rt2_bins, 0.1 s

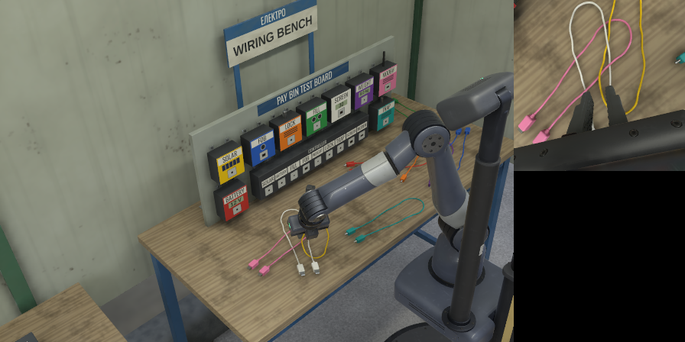R 376 325 78, 45 -21 -87, -42 -91 1, 20. Base. Camera -602 1150 1242, 67 -46 -58, -62 -78 -8

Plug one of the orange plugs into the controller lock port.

0 129 128 124 128 128 128 220 128 128 128
